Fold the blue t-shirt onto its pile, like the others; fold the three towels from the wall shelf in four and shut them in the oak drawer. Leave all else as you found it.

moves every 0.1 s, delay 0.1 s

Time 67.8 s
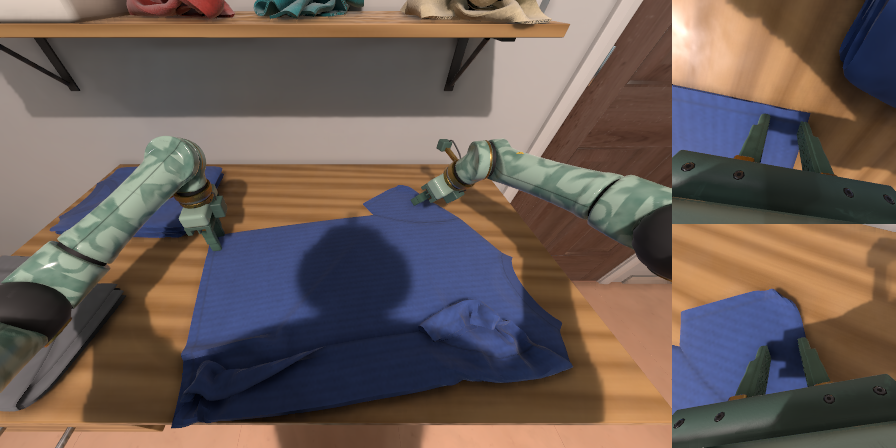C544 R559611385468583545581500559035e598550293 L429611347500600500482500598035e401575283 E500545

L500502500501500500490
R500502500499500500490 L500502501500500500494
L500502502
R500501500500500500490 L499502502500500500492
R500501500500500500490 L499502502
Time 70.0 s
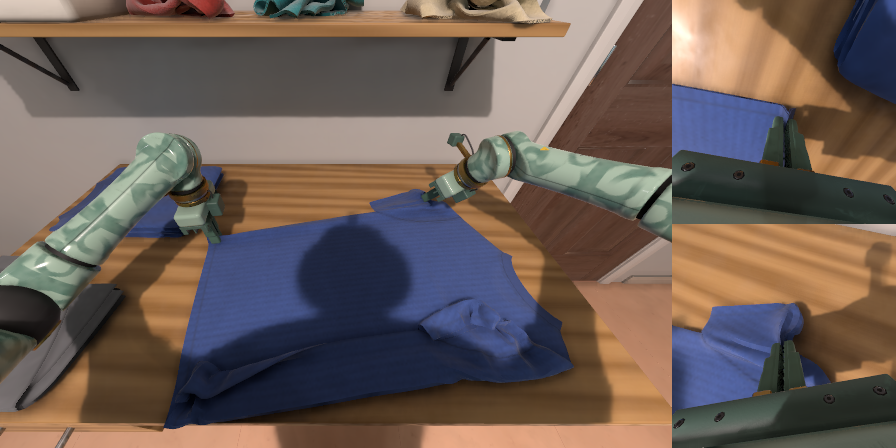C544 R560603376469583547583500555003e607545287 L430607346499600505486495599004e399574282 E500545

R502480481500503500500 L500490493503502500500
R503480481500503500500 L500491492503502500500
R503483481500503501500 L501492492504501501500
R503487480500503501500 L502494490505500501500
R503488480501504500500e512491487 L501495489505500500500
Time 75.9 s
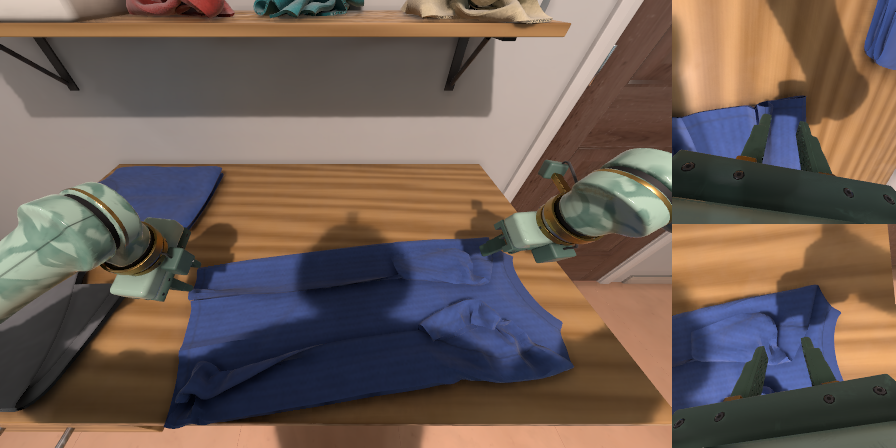C544 R576591323495592539599500511043e633536254 L433597314496594534509467594032e378573260 E500545

B500492501
B500483503
B500474504
B501466505
B501458506
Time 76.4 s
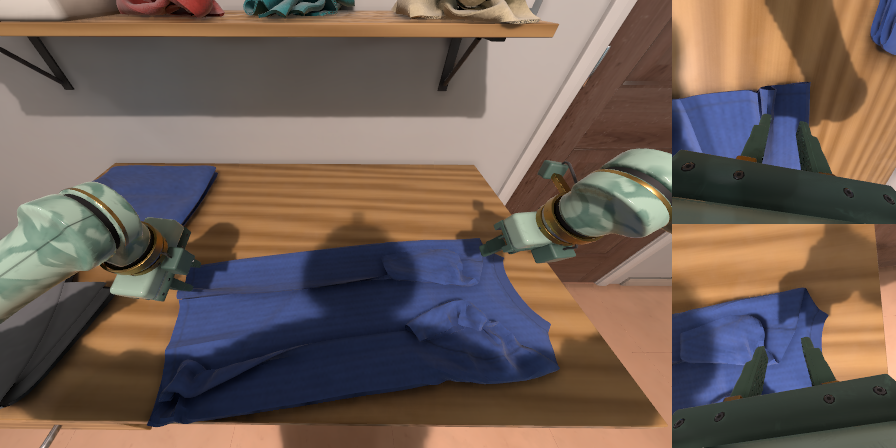C544 R576591323496592539599500511043e632536253 L433597314496594534509467594032e377573260 E500545

B500452507
B500447508
B501442508
R500499500 B501438509
B501437509
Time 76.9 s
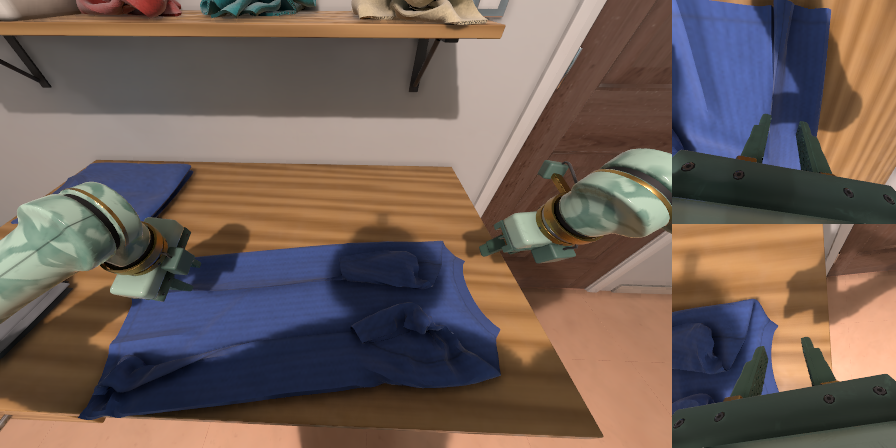C544 R576591323496592539599500511043e630536253 L433597314496594534509466594032e375573260 E500545

B501437509
B501438509
B500440509
B500443508
B500448507
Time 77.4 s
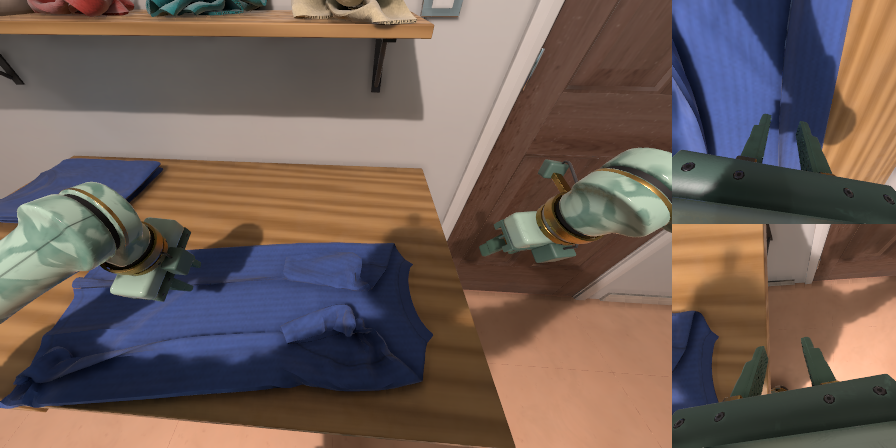C544 R576591323495592539599500511043e630535253 L433597314496594534509467594032e375573260 E500545

B501454507
B501461506
B500468505
B500476503
B500485502
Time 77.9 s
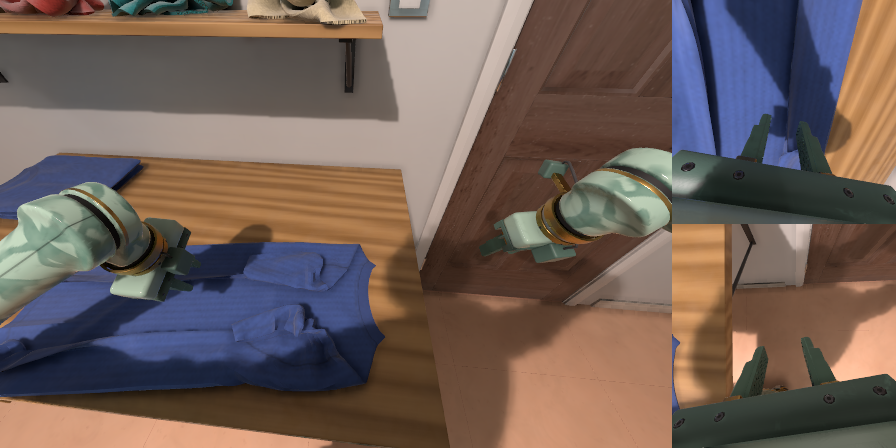C544 R576591323495592539599500511043e632535253 L433597314496594534509467594032e377573260 E500545

hold
hold
hold
hold
hold
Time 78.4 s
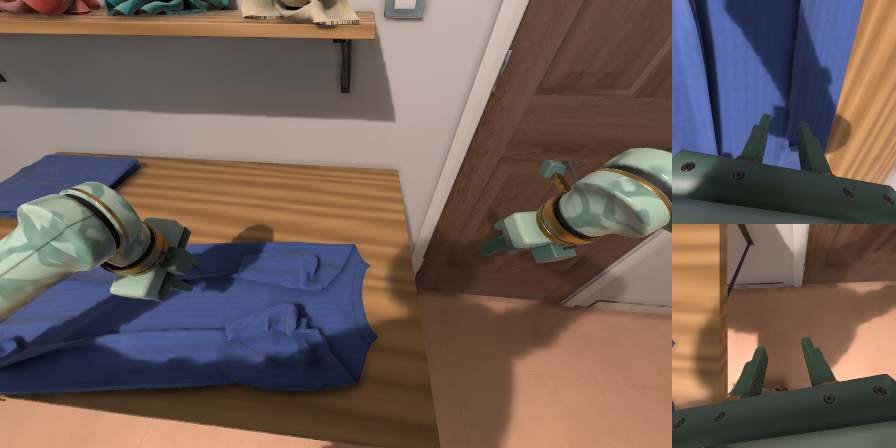C544 R576591323495592539599500511043e633536254 L433597314496594534509467594032e378573260 E500545

R487499503500493500500 L515497492497499502500
R475498507499486500500 L531494484495498504500
R471498509499483500500 L537493482494497505500
R471498508499483500497 L536493482493497504500e522467543
R470498507499483500500 L535492481493497504500e526463541
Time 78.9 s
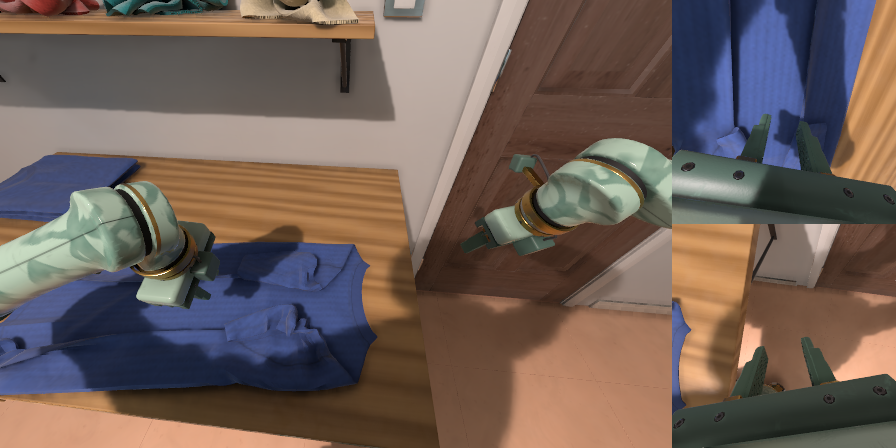C544 R566591325488593536595500531042e630535260 L445595308490596527508474596032e383566272 E500545

R470498508499483500500 L535492481493497504500e531461539
R471498508499484500500 L536493481493497505500
R471498507499484501500 L536493481493497505500
R471497507499483501500 L536492481493497504500e543468526
R471497507499483500497 L536492481494497504503e544470521
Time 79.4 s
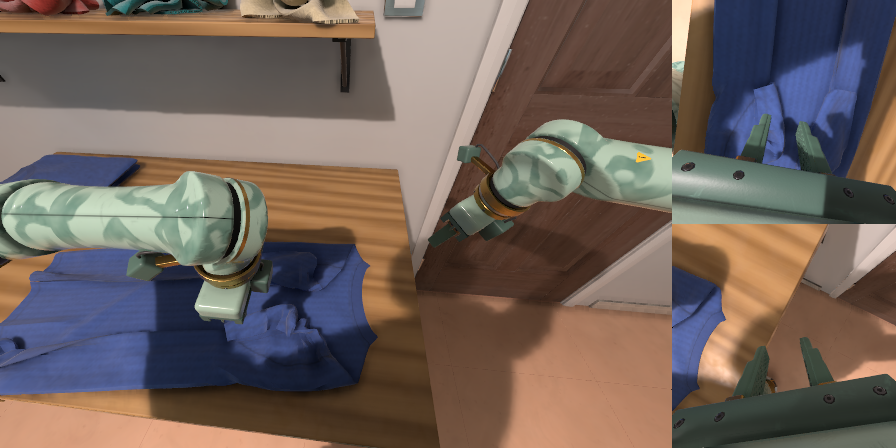C544 R550590330478593528581502559040e622533272 L465591298480597515504486599032e402546293 E500545

R471497507499483500500 L536492481494497504500
R471498507499483500500 L536493482493497504500
R471498507499484500500 L536493482493497504500
R471498507499484501500 L535494482494497504500
R473502505501484503500 L528500486497498505500e539496504
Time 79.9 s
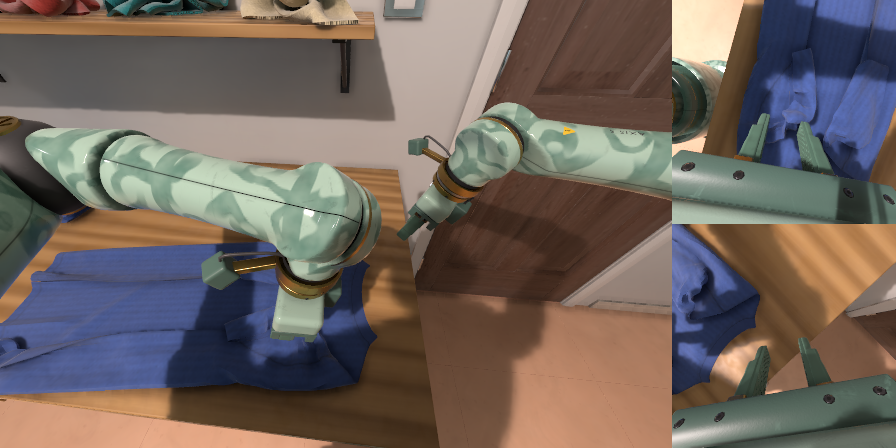C544 R534589334471594517558503581037e611532283 L484587288471596502499498600035e427533301 E500545

R475507503503485505500 L520508490499499506500e534502502
R475509502503485506500 L516512492499500507500
R475509502503485507500 L516511493500500507500
R475509502503485507500 L516511493500500507500
R475509502503485506500 L516511493500500507500
